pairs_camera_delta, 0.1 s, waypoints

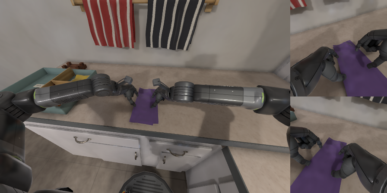R 45 24 549, -48 60 65, 11 -69 72, 44, tips 15 7 124, 15 86 126, 6 44 75, -10 40 66, -21 39 59. L -54 16 557, 44 69 58, -12 68 -72, 44, tips 15 -6 125, 15 -87 126, 6 -44 75, -10 -40 66, -21 -39 59. Base. Head 8 42. Camera 431, 0 -72 -69

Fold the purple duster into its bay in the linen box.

R: position x=-7 y=+4 z=+7 rotation rx=-0.2 ry=+0.0 rz=+0.0 grip=-1 thumb thumb_x=+0 thumb_y=+0 thumb_z=+0 index index_x=+0 index_y=+0 index_z=+0 middle middle_x=+0 middle_y=+0 middle_z=-1 ring ring_x=+0 ring_y=+0 ring_z=+0 little little_x=+0 little_y=+0 little_z=+0 | L: position x=+2 y=+6 z=+7 rotation rx=+0.0 ry=-0.3 rz=+0.1 grip=-1 thumb thumb_x=+0 thumb_y=-1 thumb_z=+0 index index_x=+0 index_y=+0 index_z=+0 middle middle_x=+0 middle_y=+0 middle_z=+0 ring ring_x=+0 ring_y=+0 ring_z=-1 little little_x=+1 little_y=-1 little_z=-1 | base forward=+0 left=-1 turn_left=+0.0 | head pan=+0.4 tilt=-0.1
